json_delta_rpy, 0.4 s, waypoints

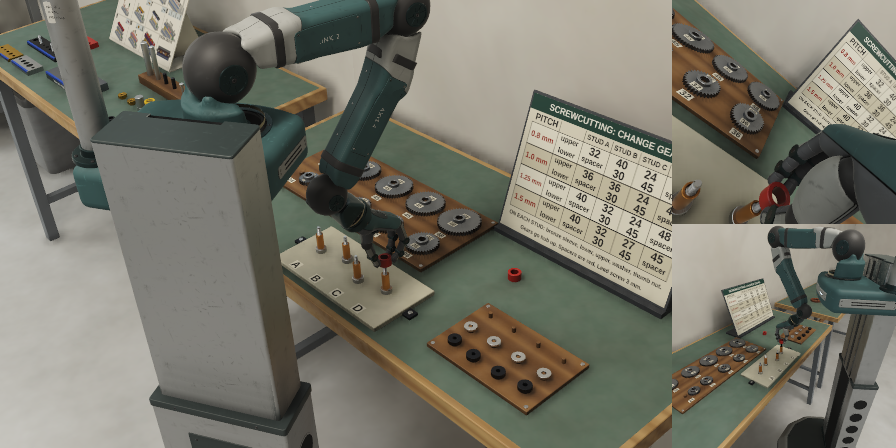R 286 -163 90, 2 -1 -100, 78 -63 2, 19, tips 14 29 125, 24 62 126, 6 63 125. Base. Camera -1077 -696 1173, 75 35 -56, 36 -93 -9

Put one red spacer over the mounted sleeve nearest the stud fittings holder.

{"arm": {"position": {"x": -0.6, "y": 1.0, "z": -5.3}, "rotation": {"roll": 0.0, "pitch": 0.1, "yaw": -0.1}, "grip": 0.04, "thumb": {"thumb_x": 4.0, "thumb_y": 20.8, "thumb_z": -6.5}, "index": {"index_x": -2.5, "index_y": -13.0, "index_z": -4.3}, "middle": {"middle_x": -0.2, "middle_y": -7.9, "middle_z": -3.0}}}
